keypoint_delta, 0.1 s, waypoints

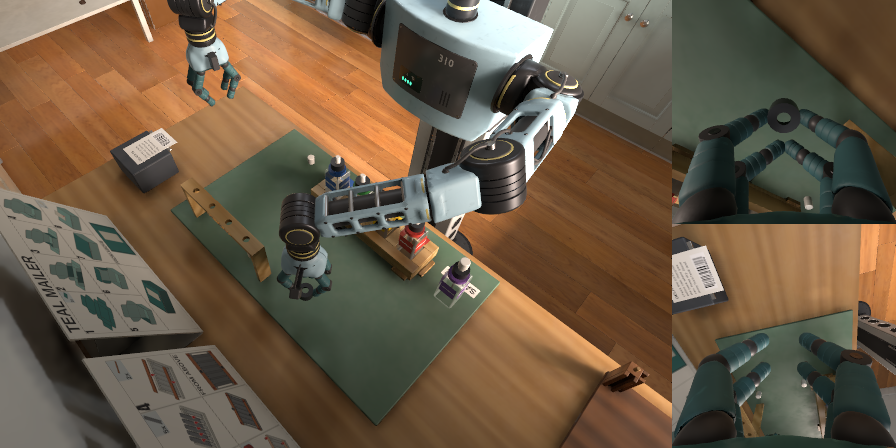R -275 634 806, 0 100 0, 84 0 54, 30, tips 18 -23 131, 19 23 131, -19 23 131, -19 -23 131. L -56 775 385, 0 100 -1, -99 0 15, 25, tips 18 20 131, 19 -21 131, -19 -6 126, -19 8 127. Base. Camera 1659, 0 83 56, 100 -1 0

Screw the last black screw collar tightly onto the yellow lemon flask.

R501500501495500495503501500i500501500m500500500r500500500 L520482521516501491487501514t500490497i500517494m500503499r500498499 B501500500
